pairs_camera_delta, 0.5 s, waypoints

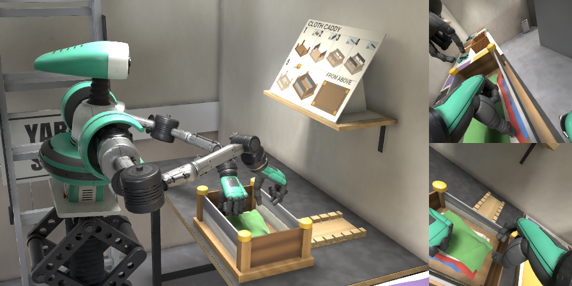R 154 168 1496, -10 91 39, 92 -6 38, 31, tips 15 24 124, 23 69 125, 6 70 125, -10 40 66, -22 39 60. L 40 245 1638, -11 98 18, -40 -21 89, 37, tips 15 12 123, 20 -36 72, 6 -43 74, -10 -40 66, -22 -39 61. Base. Camera 1660, 2 -94 -34

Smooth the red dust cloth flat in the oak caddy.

R: position x=+0 y=+0 z=+0 grip=-1 thumb thumb_x=+0 thumb_y=+0 thumb_z=+0 index index_x=+0 index_y=+1 index_z=+0 middle middle_x=+0 middle_y=+0 middle_z=+0 ring ring_x=+0 ring_y=+0 ring_z=+0 little little_x=+0 little_y=+0 little_z=+0 | L: position x=-7 y=+5 z=-1 rotation rx=+0.0 ry=+0.0 rz=+1.8 grip=-1 thumb thumb_x=+0 thumb_y=+0 thumb_z=+0 index index_x=+0 index_y=+0 index_z=+1 middle middle_x=+0 middle_y=+0 middle_z=+0 ring ring_x=+0 ring_y=+0 ring_z=+0 little little_x=+0 little_y=+0 little_z=+0 | base forward=+0 left=+0 turn_left=+0.0
